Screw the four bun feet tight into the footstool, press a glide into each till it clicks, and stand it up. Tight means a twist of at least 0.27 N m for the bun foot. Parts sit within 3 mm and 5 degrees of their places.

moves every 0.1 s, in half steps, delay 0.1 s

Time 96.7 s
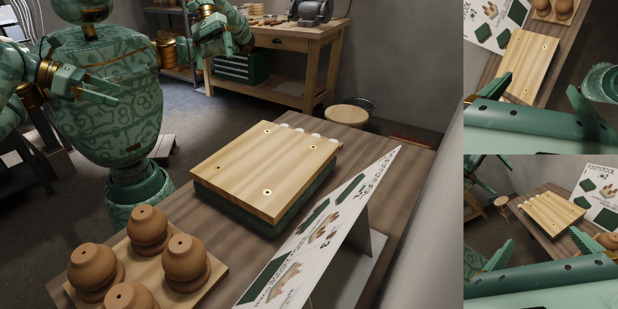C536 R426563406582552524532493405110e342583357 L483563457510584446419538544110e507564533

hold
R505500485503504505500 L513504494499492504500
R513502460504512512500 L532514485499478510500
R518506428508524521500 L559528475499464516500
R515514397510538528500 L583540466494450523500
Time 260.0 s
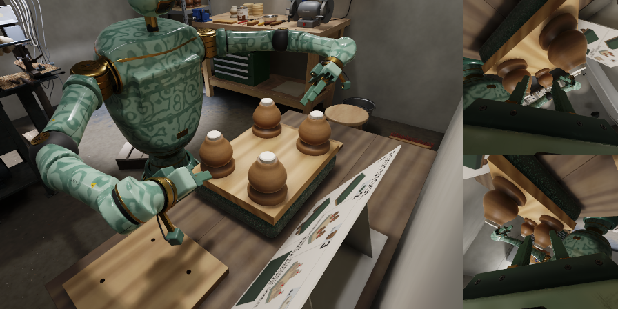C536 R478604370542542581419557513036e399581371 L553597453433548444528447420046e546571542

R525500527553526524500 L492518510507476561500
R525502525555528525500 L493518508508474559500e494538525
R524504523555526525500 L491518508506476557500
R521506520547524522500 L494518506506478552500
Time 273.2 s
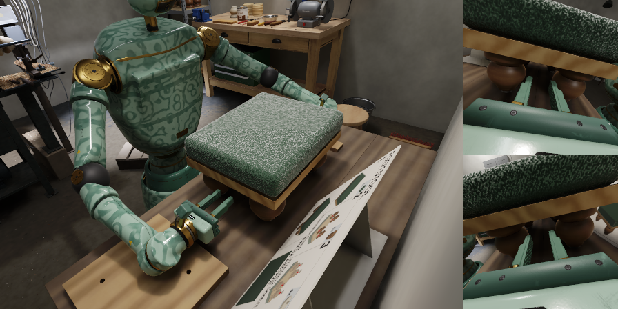C536 R488628380565500576576500435034e400610384 L550626455435500424424500565034e534607544

R433460505500500500540 L483458564500500500540
R417450508500500500540 L476450578501500498540e495472599
R420452507500498500536 L477452577500500500540e493466592
R422456506 L480456573499500502540
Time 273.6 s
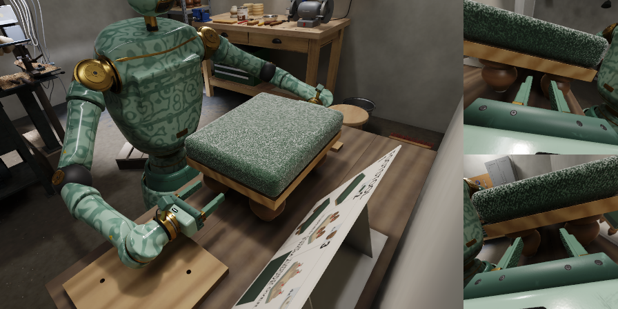C536 R475620381565500576576500435088e381609383 L547618468436501423423500564039e533602564

R429458506 L482458568498502499540
R446466505 L485466552498502499536
R465478503 L491478535
R483490501 L497490516
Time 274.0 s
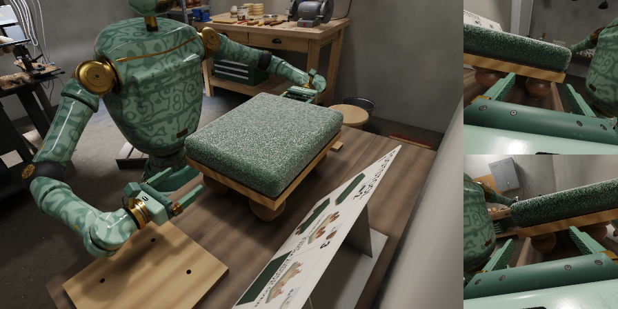C536 R462612382565501576576500435110e368605383 L544610481436500423423500564110e530596576

hold
hold
hold
L499498502
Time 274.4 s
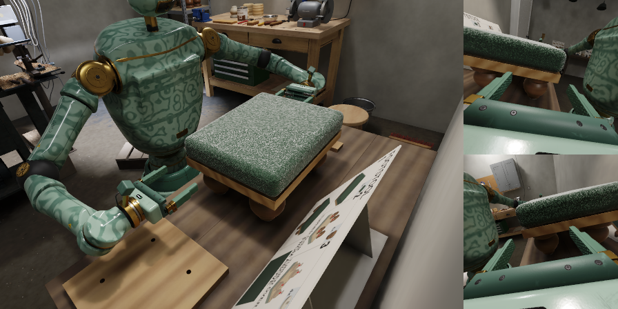C536 R460612382564500577577500436110e368604383 L544610482436500423423500564110e530595576

hold
hold
hold
hold
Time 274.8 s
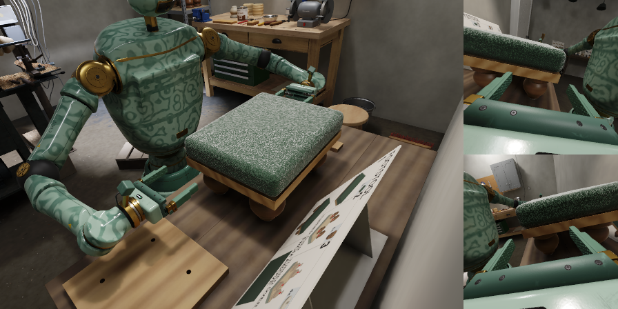C536 R460612382564500577577500436110e368604383 L544610482436500424424500564110e530595576

hold
hold
hold
hold
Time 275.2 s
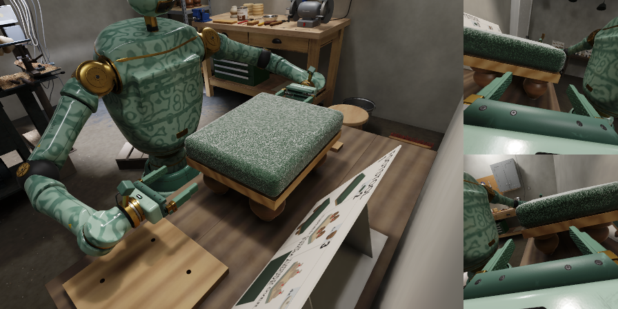C536 R460612382564500577577500436110e368604383 L544610482436500424424500564110e530595576

done
